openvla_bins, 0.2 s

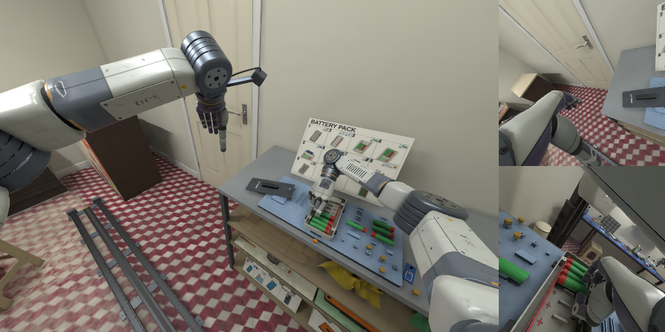R 275 185 653, -11 92 38, -59 25 -77, 10, tips 17 30 106, 17 66 109, 7 44 66, -10 42 58, -22 41 52. L -83 -82 490, 0 81 58, 23 57 -79, 96, tips 15 12 123, 21 -106 124, 4 -106 125, -13 -107 122, -28 -104 102. Base. Camera 560, 0 -81 -58

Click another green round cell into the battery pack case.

133 124 125 132 129 129 24 128 128 128 128 127 127 128 127 132 128 128 129 128 127 130 128 128 128 128 128 128 255 128 128 128 128 128 128 128 128 128 128 128 128 128 128 128 128 128 128
